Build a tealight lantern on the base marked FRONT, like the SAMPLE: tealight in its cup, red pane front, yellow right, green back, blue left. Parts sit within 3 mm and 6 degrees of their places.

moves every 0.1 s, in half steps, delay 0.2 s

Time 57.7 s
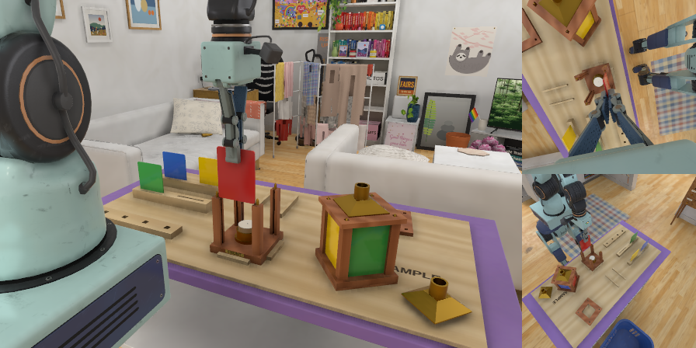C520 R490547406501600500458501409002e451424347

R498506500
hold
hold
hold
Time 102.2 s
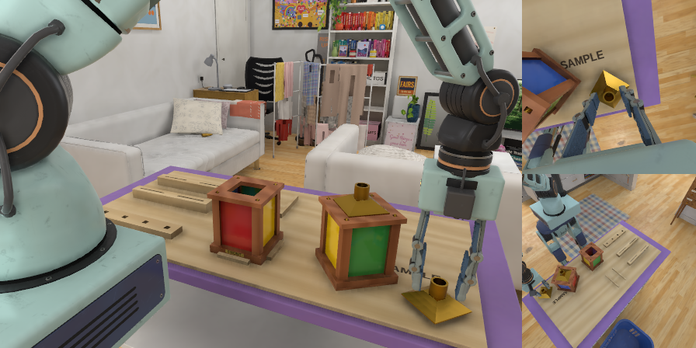C520 R570586368501600500591500459048e509454357

R500500500500500500460
R500500500500500500460
hold
hold
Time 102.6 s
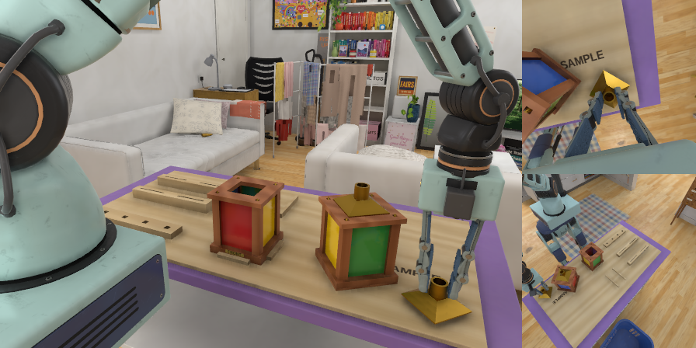C520 R570586368501600500591499459024e509454357

R500494502
R496464504500502500500
R490428506
R486406508500504500500
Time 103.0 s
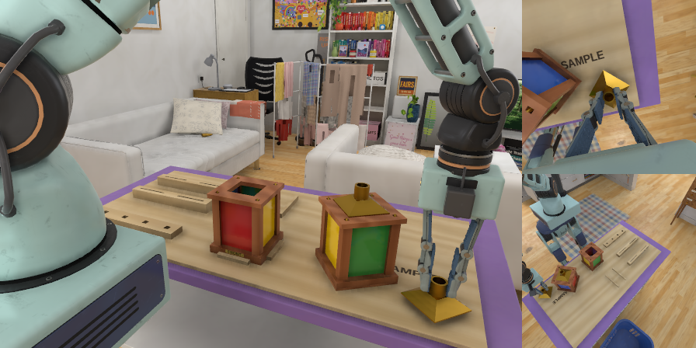C520 R570585368500600500591500459024e508454357

R484398510500506502500
R480400511498506502500
R476404515498508502500
R461416525500512502500
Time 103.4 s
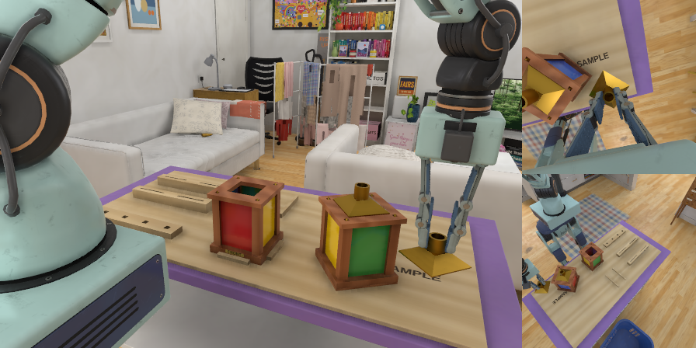C520 R566565370501600500590500456024e499444355

R449426532500516500500
R433438542500518500500
R423452546500522502500
R418470550500524502500
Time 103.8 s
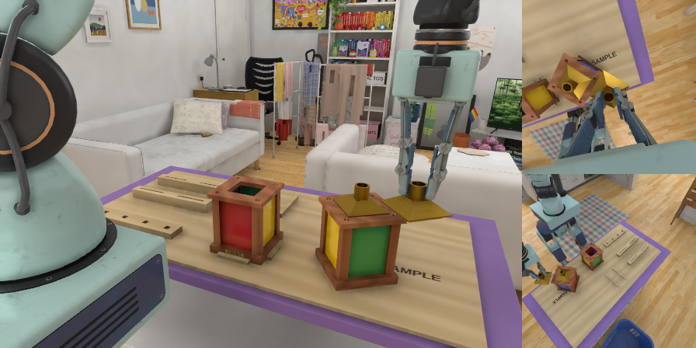C520 R557547376501600500585499447024e485435353

R416484551500526502500
R414496553500526502500
R412504555500526502500
R412510553500526500500
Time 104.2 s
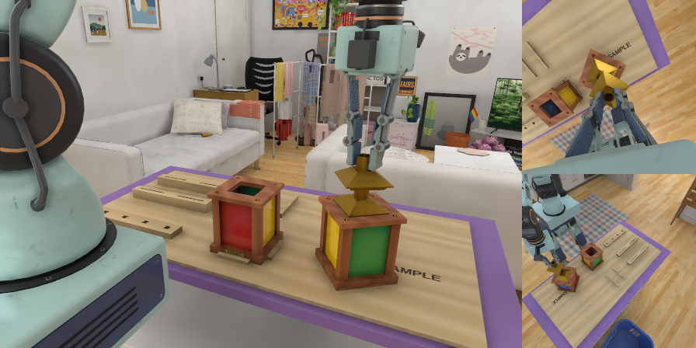C520 R539541387501600500573499432024e472429352

R412516553502528500500
R414520553502526502500
R412524553500526502500
R412524553500526500500
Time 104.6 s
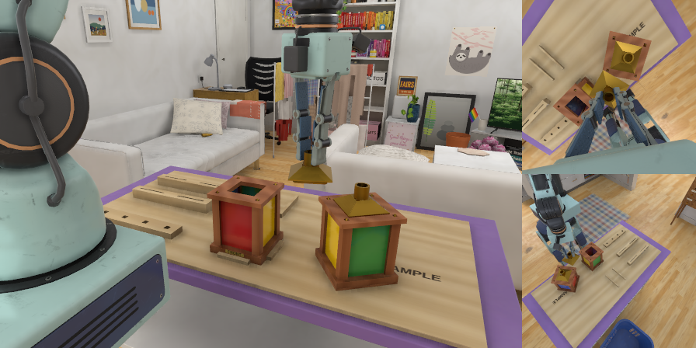C520 R520544399501600500558499419024e464427352

R416522549500526500500
R427522544502522502500
R441526536502518502500
R465520523500512502500
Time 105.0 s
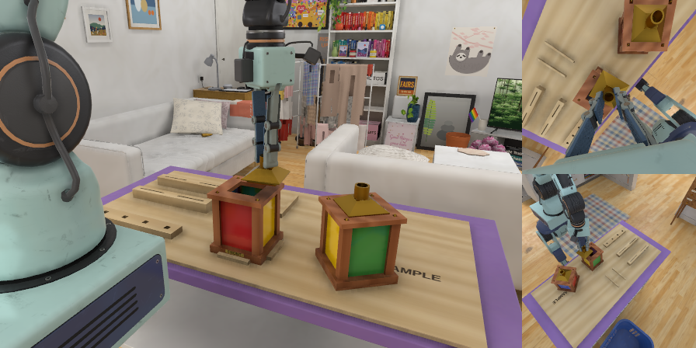C520 R502549411501600499542499409024e459427355

R482512511500506500500
R494506504
hold
hold
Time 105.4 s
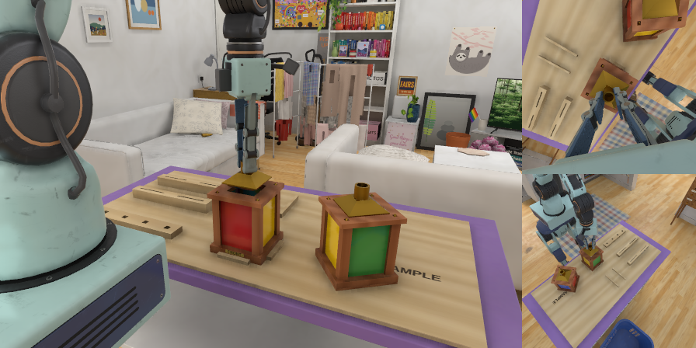C520 R495553415501600500535500406024e458428358

hold
R500506500
R500512500
R500516500
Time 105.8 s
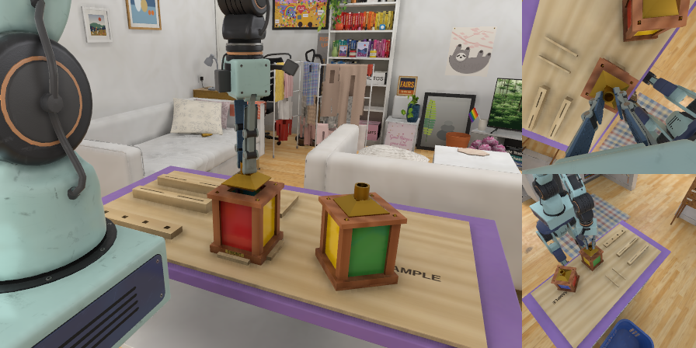C520 R495554415501600500535500406024e458428358

R500516500
R500512500
R500506500
hold
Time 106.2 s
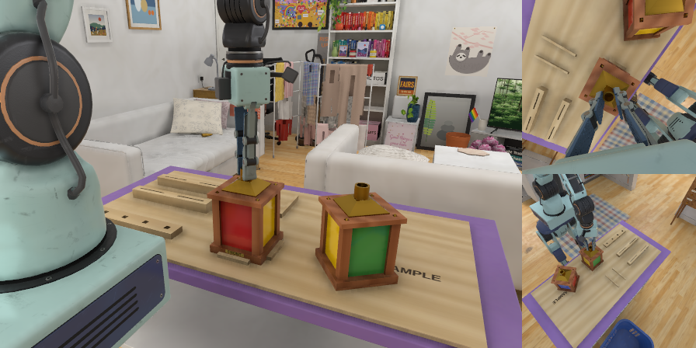C520 R495557415501600500535500406024e459429360

hold
R500504500500500500520
hold
hold
hold
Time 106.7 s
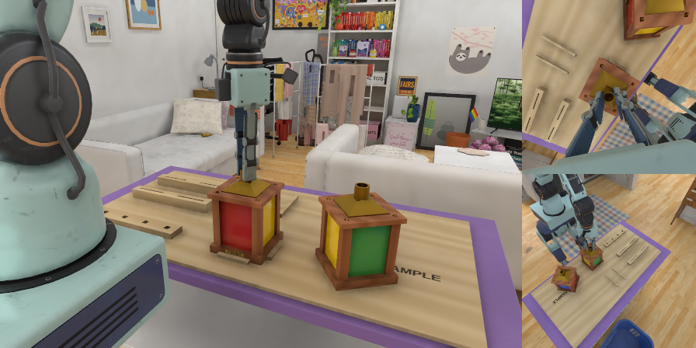C520 R495557415501600500535500406025e459429361

hold
hold
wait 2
R498468496500500500509
R494436490500500500530
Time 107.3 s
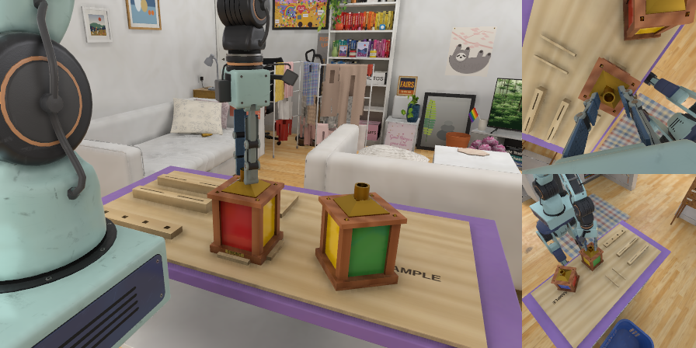C520 R495558415501600500535500406044e459429361

R489418480
R485420474500500500540
R483424473500500500529
R483434473500500500523
